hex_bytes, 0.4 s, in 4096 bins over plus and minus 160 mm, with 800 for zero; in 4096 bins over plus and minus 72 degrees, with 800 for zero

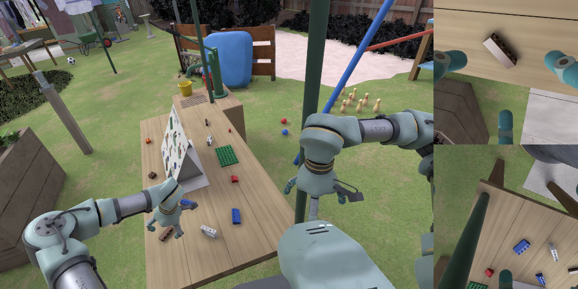R 171 534 380, 0 100 0, -99 0 -16, 142, tips 0 -82 147, 71 41 147, -71 41 147. L -299 706 485, -32 93 18, 67 36 -64, 86, tips 0 51 147, 44 -25 147, -44 -26 147. Base. Camera 802, -10 60 79, 99 16 0

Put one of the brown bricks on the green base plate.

8008008008008008000008008008008008008008008008007F17C98C385C7B3B69640800800800800800800800800800800800800
